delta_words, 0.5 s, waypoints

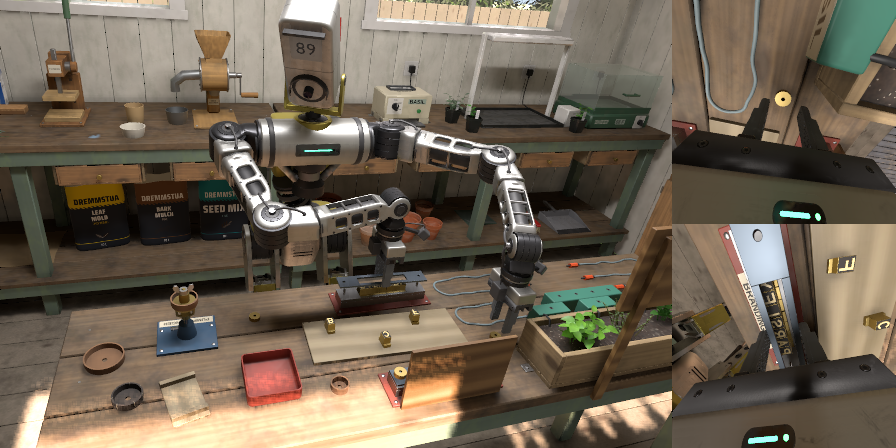R 180 713 1031, -1 100 0, 26 0 -97, 41. L 459 739 916, 0 100 0, 29 0 -96, 40. Base. Camera 1616, 4 48 87, 100 -9 0

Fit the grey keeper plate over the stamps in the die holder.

R right 4 down 12 away 11 ccw 2 close 11 L right 0 tipaway 0 B500500500
